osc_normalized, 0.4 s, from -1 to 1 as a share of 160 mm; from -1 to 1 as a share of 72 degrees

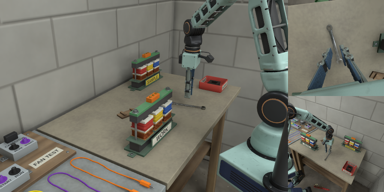R 464 -49 74, 1 0 -100, -56 83 -1, 28. Base. Camera -319 717 530, 76 -51 -40, -56 -83 0

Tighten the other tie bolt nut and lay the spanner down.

[-0.235, 0.019, 0.236, 0.000, 0.000, 0.000, 0.60, 0.000, 0.000, 0.000]
